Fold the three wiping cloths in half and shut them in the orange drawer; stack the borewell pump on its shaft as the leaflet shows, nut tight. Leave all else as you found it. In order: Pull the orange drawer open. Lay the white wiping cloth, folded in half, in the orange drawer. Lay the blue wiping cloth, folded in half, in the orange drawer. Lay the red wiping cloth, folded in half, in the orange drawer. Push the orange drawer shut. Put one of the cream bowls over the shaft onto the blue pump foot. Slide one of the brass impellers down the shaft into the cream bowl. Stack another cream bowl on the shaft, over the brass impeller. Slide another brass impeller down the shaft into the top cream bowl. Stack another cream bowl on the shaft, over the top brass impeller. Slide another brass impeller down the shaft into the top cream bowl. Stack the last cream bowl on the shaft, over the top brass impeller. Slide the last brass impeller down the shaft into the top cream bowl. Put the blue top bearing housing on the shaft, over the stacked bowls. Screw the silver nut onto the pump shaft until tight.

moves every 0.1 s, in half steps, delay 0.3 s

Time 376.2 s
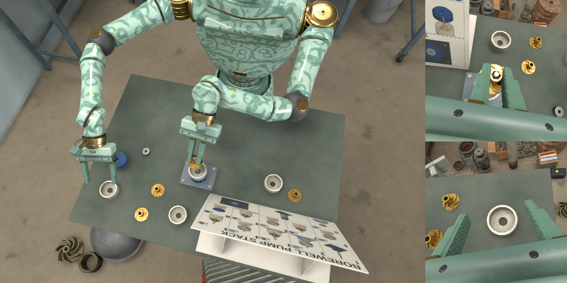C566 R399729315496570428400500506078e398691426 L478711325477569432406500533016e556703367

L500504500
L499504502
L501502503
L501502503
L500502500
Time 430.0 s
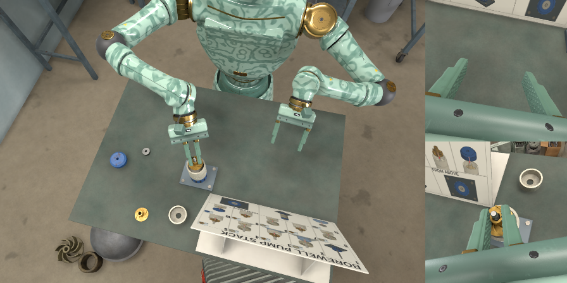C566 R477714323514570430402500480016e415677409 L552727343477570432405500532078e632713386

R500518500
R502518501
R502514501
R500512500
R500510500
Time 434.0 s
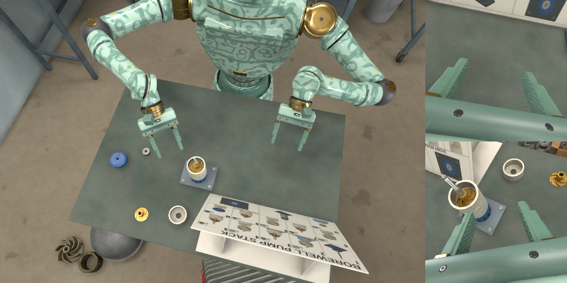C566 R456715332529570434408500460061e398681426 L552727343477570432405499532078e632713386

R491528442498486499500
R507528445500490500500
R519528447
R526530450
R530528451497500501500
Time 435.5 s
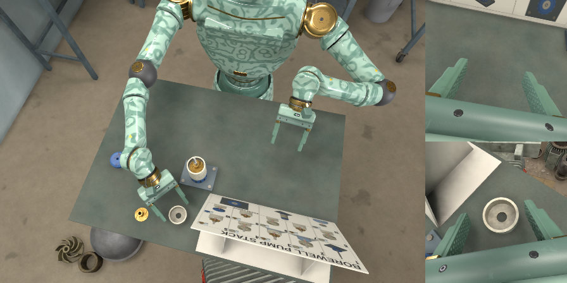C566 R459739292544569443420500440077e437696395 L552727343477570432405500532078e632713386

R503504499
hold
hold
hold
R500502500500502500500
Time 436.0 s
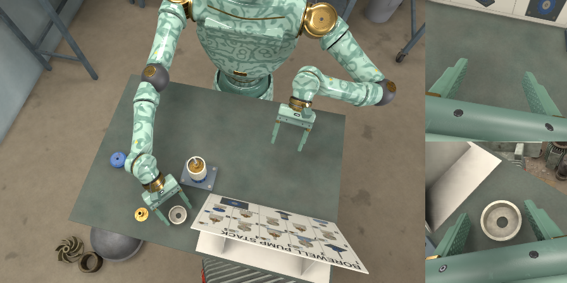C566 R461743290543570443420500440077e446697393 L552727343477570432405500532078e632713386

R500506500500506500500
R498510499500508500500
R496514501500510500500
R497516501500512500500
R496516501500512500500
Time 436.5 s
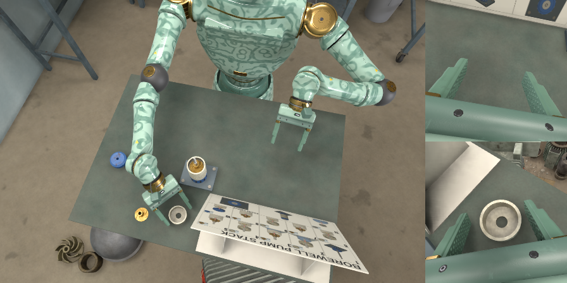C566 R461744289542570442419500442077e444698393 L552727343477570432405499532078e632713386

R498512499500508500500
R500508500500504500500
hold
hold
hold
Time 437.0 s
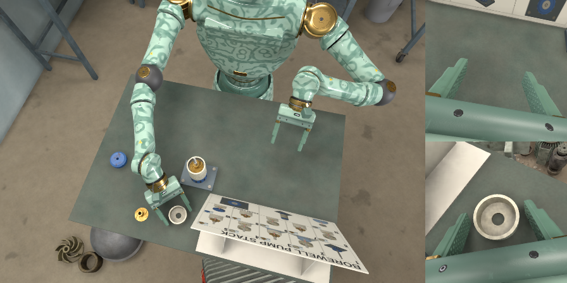C566 R460748289536570438414500450077e440700395 L552727343477570432405500532078e632713386

hold
R499498502500502500488
hold
hold
hold
R500498500500498500481
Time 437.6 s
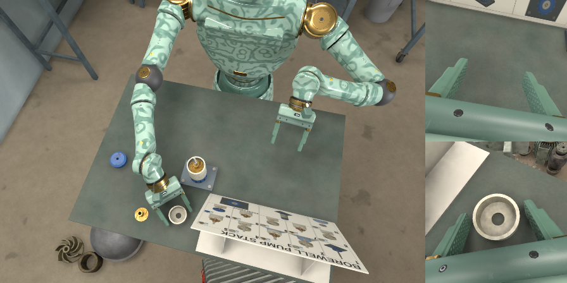C566 R460749289536570438413500450077e439701395 L552727343477570432405499532078e632713386

hold
hold
hold
R501498503498500499490
R501498503498500499490
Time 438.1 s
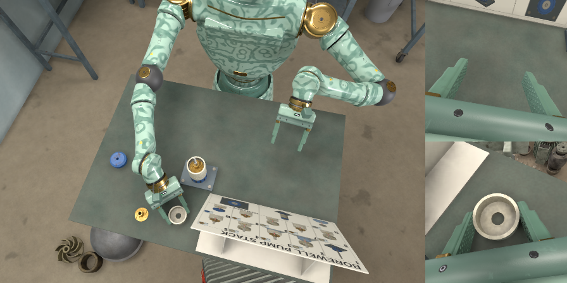C566 R460749289536570438413500450059e440701395 L552727343477570432405499532078e632713386

R499500502500502500490
R500498500
hold
hold
hold
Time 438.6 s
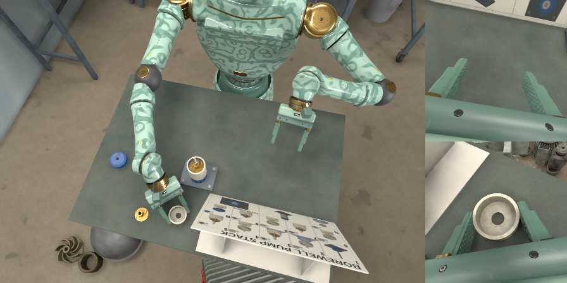C566 R460749289536569437413500451059e439701395 L552727343477570432405500532078e632713386

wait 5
R499494502
R497486503
R494474506
R493466508
R492454512
R491442514
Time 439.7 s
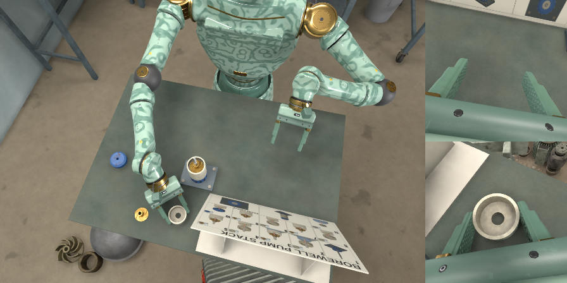C566 R460747289535569437413500451059e438700396 L552727343477570432405499532078e632713386

R491434518
R490428522502498501500
R489422526
R493418527500500500500
R498420529500502500500
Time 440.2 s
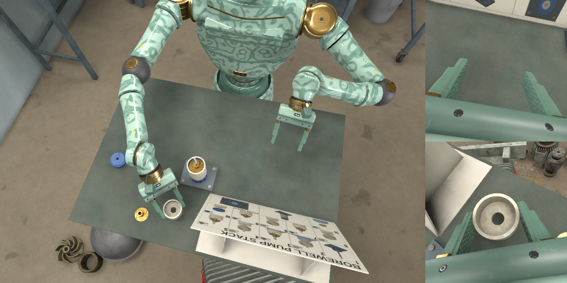C566 R458734292535569437413500451059e429693398 L552727343477570432405499532078e632713386

R503424533500506500500
R512430538500512500500
R523436542500516500500e476446526
R535448546502520501500e485444524
R542462551502522501500
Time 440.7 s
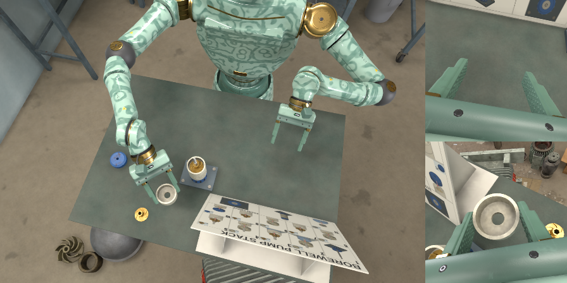C566 R457713299534569437412500453059e420680404 L552727343477570432405499532078e632713386

R548472555500522500500
R550484556500520500500
R545496552502514501500
R539504546502510501500
R530508534500508500500
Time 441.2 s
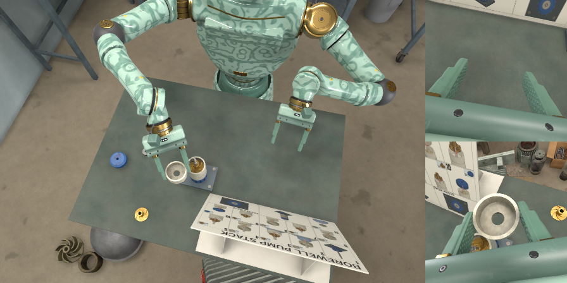C566 R467700312522569431405500470059e416667410 L552727343477570432405499532078e632713386

R522508523
R512506513
R506506506
R503506503
R501508503
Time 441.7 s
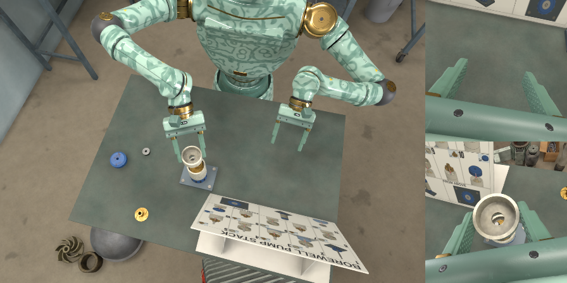C566 R476701323515569429402500479059e416663412 L552727343477570432405499532078e632713386

R499516502500502500500
R499522502
R500524500500500500500
R500526500
R499526502
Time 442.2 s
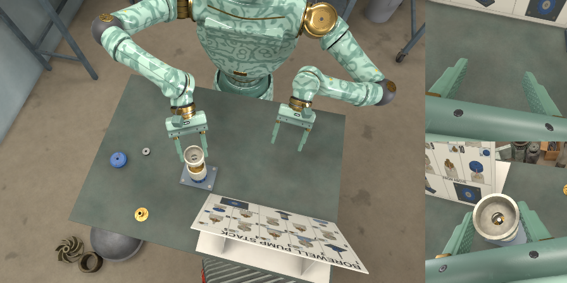C566 R477703324515569430402500480059e416664411 L552727343477570432405499532078e632713386

R499524502
R500516500
R502510501
R501504503
hold
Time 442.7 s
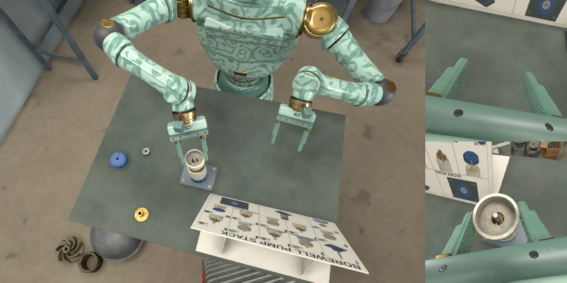C566 R477711323514569430402500480059e416668410 L552727343477570432405500532078e632713386

hold
hold
R500502500
R500506500
R500510500
R499512502
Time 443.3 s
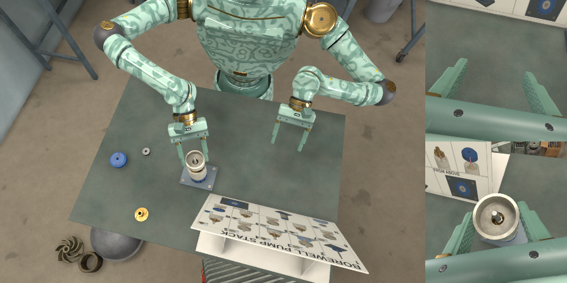C566 R477712324515570430402500480059e416668410 L552727343477570432405500532078e632713386

R501512503e500500500
R500512500
R500508500
R499508502
R499506502
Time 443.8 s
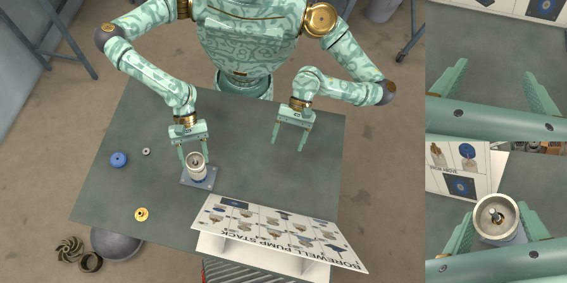C566 R477715323514570430402500480059e416669410 L552727343477570432405500532078e632713386

R500504500
R500504500
R501506503
R501506503
R499504502
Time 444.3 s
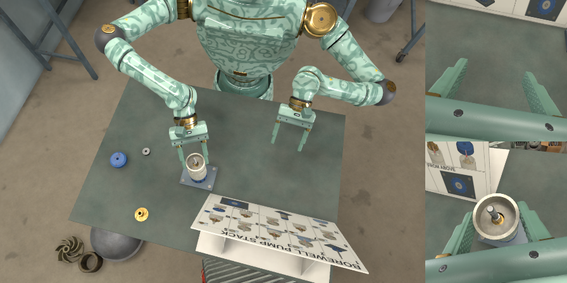C566 R477718323515570430402500480059e416671409 L552727343477570432405500532078e632713386

R499506502
hold
R500508500
hold
hold
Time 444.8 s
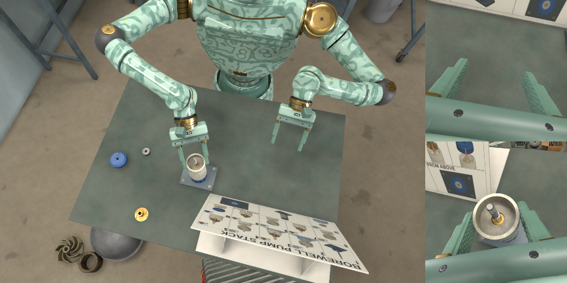C566 R477719323515569429402500480059e415671409 L552727343477570432405500532078e632713386

R500506500
R499504502
R499502502
R500500500502500501510
hold
R500498500499500502510
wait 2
R498494506
R498490512
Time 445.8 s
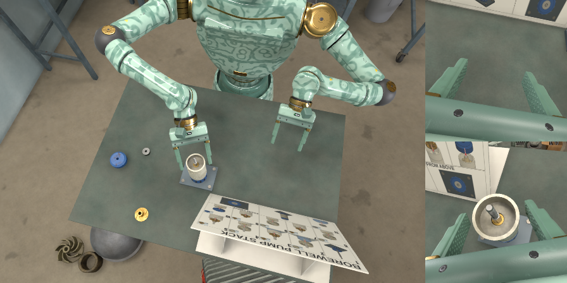C566 R477719323515569430402500480078e416671409 L552727343477570432405499532078e632713386

R497486520
R494482528
R489476532
R482474532500500500495
R469478527
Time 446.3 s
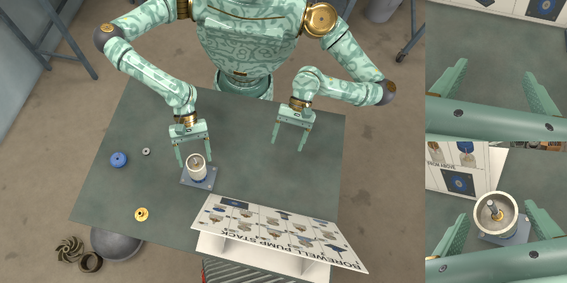C566 R477717326514569429402500480079e414670411 L552727343477570432405499532078e632713386

R455482518502500501493
R440486507
R429490498500500500493e466500541
R423496490
R426502482500500500493
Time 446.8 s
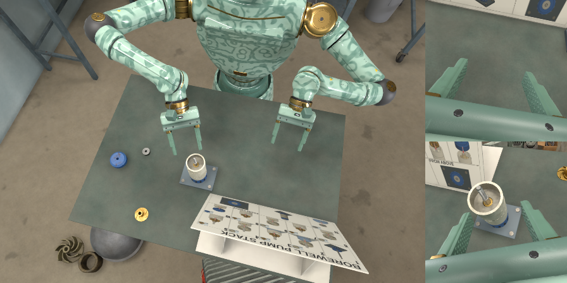C566 R470711333514569429402500480068e407668418 L552727343477570432405499532078e632713386

R429510473
R434518464500500500494
R444526455
R449530446500500500493
R450534442
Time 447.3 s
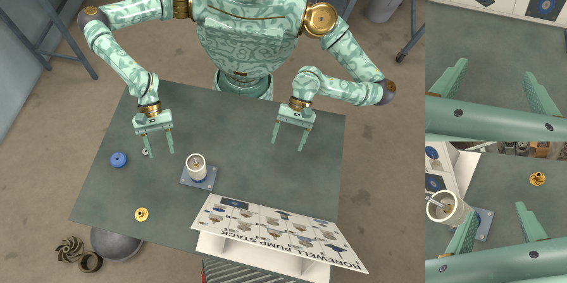C566 R449711329514569430402500480054e400670427 L552727343477570432405499532078e632713386

R452534443498500499496
R458536445
R466536446
R476538447
R484538448
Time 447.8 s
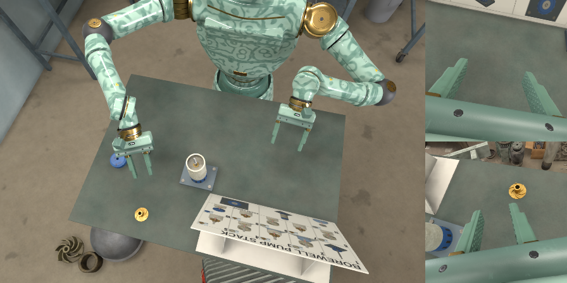C566 R434720315515570430402500479038e402678421 L552727343477570432405500532078e632713386

R491538452
R497538454500500500500
R501538456
R503538461
R504532472498502499500
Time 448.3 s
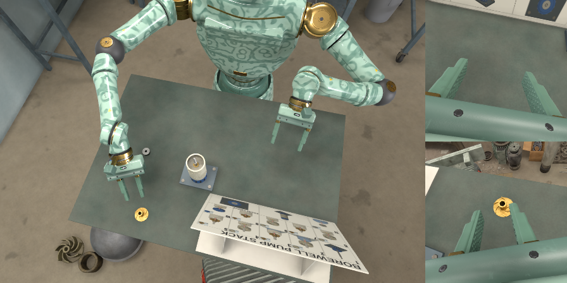C566 R427731301515570430402500479038e411686411 L552727343477570432405500532078e632713386

R505526480
R505518487
R503510491500500500500
R501504496
R502500501
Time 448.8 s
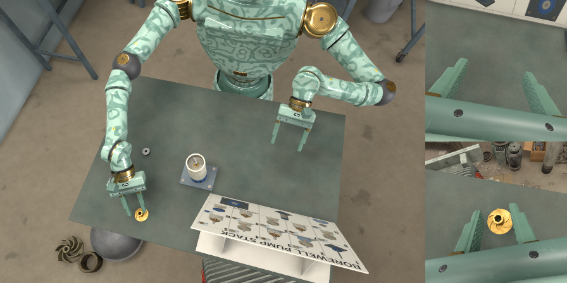C566 R427741292515569430402500480038e423694402 L552727343477570432405500532078e632713386

hold
hold
R500502500
R499506502
R501512503
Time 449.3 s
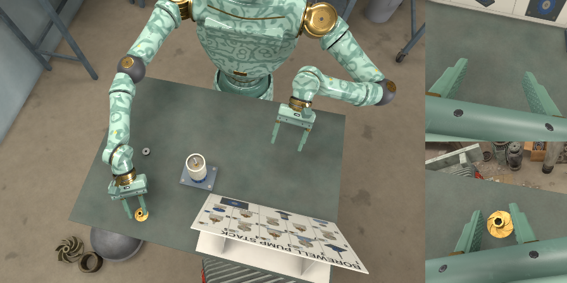C566 R428742290515570430402500480038e426695400 L552727343477570432405500532078e632713386

R501516503
R501516503
R501516503
R501512503
R501508503
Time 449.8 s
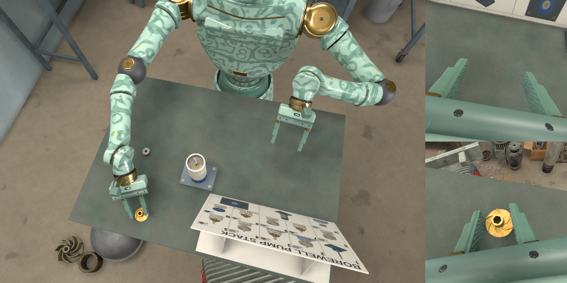C566 R428745291515570430402500480038e426697400 L552727343477570432405500532078e632713386

hold
hold
R500498500500500500493
hold
hold
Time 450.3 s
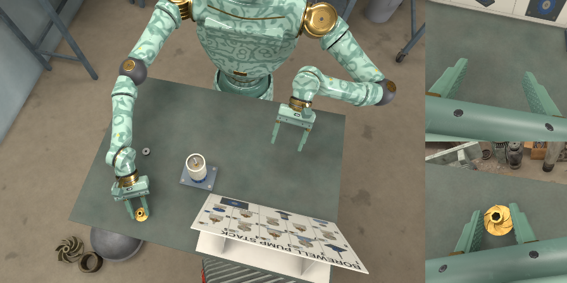C566 R428748291515570430402500480038e426698401 L552727343477570432405500532078e632713386

hold
R499498502500500500488
hold
hold
hold
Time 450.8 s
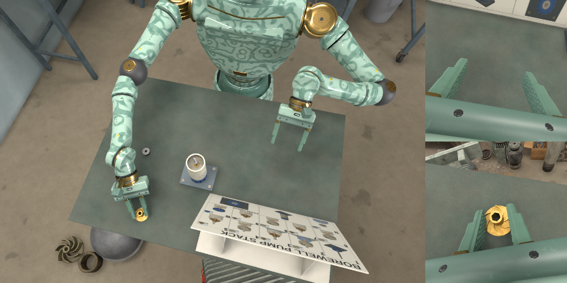C566 R428748291515570430402500480019e427698400 L552727343477570432405500532078e632713386

R500498500500500500489
hold
hold
hold
R501500503500500500492
hold
